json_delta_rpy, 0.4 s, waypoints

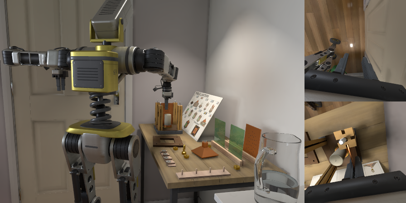R 619 -172 933, 0 0 -100, 92 38 0, 2. L 297 455 1071, 0 0 -100, 99 13 0, 39. Base. Camera -884 -468 1199, 96 26 -14, 26 -97 2

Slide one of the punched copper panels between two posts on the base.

{"right": {"position": {"x": 0.2, "y": -0.3, "z": 0.8}, "rotation": {"roll": -0.1, "pitch": 0.0, "yaw": 0.4}, "grip": 0.20}, "left": {"position": {"x": 0.1, "y": -0.1, "z": -0.7}, "rotation": {"roll": -0.5, "pitch": -0.1, "yaw": 0.0}}}
